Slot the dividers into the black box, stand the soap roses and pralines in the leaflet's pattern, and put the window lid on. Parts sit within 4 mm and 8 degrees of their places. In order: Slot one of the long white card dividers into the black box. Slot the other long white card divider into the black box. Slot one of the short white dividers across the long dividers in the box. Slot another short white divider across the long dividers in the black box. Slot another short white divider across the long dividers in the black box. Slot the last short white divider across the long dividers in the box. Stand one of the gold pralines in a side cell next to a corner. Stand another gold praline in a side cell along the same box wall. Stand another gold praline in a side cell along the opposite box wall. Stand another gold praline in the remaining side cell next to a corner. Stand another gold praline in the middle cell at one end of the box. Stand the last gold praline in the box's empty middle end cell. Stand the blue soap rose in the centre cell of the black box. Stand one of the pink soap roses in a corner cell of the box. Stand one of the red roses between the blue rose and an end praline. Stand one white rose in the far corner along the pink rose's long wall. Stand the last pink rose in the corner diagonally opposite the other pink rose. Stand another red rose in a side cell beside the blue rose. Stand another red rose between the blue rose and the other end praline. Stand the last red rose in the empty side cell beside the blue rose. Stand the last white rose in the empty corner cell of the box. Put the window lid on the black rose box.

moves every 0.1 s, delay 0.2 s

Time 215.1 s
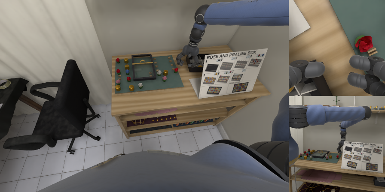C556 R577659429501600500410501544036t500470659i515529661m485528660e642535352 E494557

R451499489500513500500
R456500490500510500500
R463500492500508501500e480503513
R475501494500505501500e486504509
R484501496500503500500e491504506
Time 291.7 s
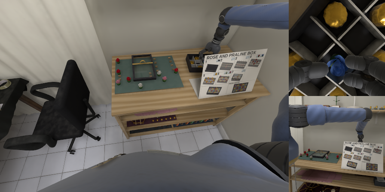C556 R630668450500600500564500423024t500475658i515522660m485521660e645539350 E494557

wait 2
Rt500502499i500499499m500499499
Rt500501500i500499500m500499500
Rt500498500i500502500m500502500
Rt500497500i500503500m500503500
Rt500495500i500505500m500505500
Rt500496500i500506500m500506500
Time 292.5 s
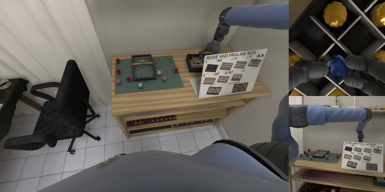C556 R630668450500600500564500423025t500475658i515522660m485522660e645539349 E494557

hold
hold
hold
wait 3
R499489499
R497480498500499500500
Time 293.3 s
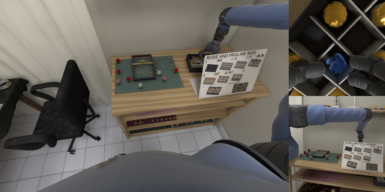C556 R630668450500600500564500423036t500470658i515529660m485529660e645539349 E494557

R487478492500494500500
R474481485500489500500
R462488481500483500500
R453495477499479500500
R451498475499477500500e496492502
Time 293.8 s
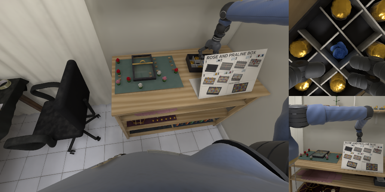C556 R624660447500600500570500429036t500470658i515529660m485529660e647534347 E494557

R450499474500475501500e495492503
R450498473499473501500
R450498474499472501500
R450499475499472501500
R451499475499473500500
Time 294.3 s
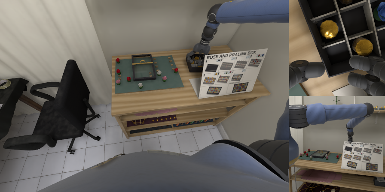C556 R598659434500600500594500467036t500470658i515529660m485529660e646528347 E494557

R451498474500473500500e485493511
R450498474500472501500e483492512
R451498474499473501500
R451499475499474501500
R452499475499476500500
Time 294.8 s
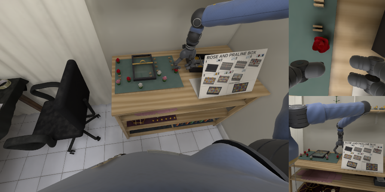C556 R570659420501600501598499521036t500470658i515529660m485529660e639524352 E494557

R453499475500478500500
R458499478500482501500e479498513
R466500481499486501500e481497511
R476501487499491501500
R485502492500495500500
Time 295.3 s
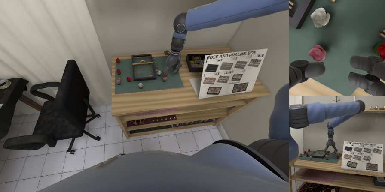C556 R545659408501600501580499560036t500470658i515529660m485529660e627521360 E494557

R493501496500498500500
hold
hold
hold
R499506499500503500500
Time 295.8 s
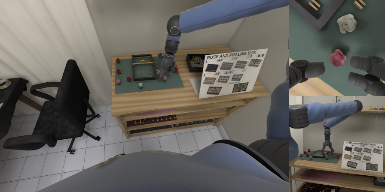C556 R538660404500600500574500568036t500470658i515529660m485529660e622520363 E494557

R498515500500505500500
R498517500
R499514500
R499507498
R499501498
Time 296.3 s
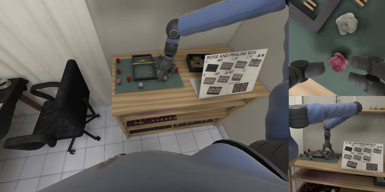C556 R538665404500600500576500564036t500470658i515529660m485529660e621524365 E494557

hold
R499498499500501500500
hold
hold
Rt500506500i500496500m500496500
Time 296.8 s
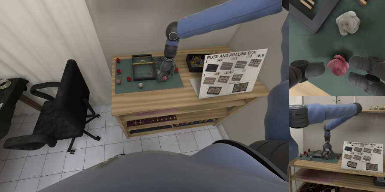C556 R538668404500600500577500564036t500470658i515529660m485529660e621526365 E494557

Rt500507500i500495500m500495500
Ri500495500
Ri500495500m500495500
Ri500495500m500495500
Rt500498500i500499500m500499500
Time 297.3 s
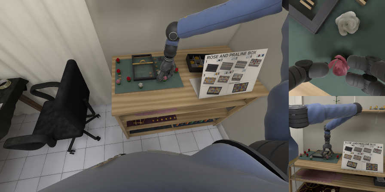C556 R538668404500600500577500564025t500476658i515524660m485524660e621526365 E494557

Rt500500499i500499499m500499499
Rt500502498
Rt500504499i500496499m500497499
hold
Rt500503499i500496499
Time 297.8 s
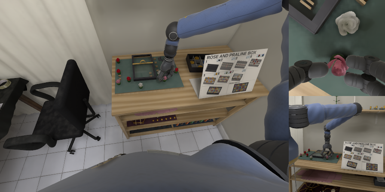C556 R538668404500600500577500564025t500476658i515523660m485523660e621526365 E494557

hold
hold
R500491499
R500481499
R499469499
R501464501500503500500
